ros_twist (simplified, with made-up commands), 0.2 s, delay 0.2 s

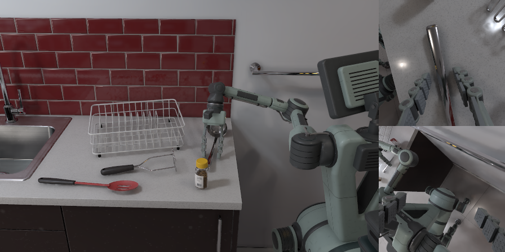R 346 -270 357, 14 52 -84, 17 -85 -50, 116. L 323 461 22, -40 14 -91, 32 95 0, 43. Camera -880 730 765, 88 -13 -45, -15 -99 0

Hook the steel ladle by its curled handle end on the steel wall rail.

right_twist: {linear: {x: 0.000, y: 0.000, z: 0.000}, angular: {x: 0.00, y: 0.00, z: 0.00}}
right_gripper: {position: 0.116}
left_twist: {linear: {x: 0.000, y: 0.000, z: 0.000}, angular: {x: 0.00, y: 0.00, z: 0.00}}
left_gripper: {position: 0.033}
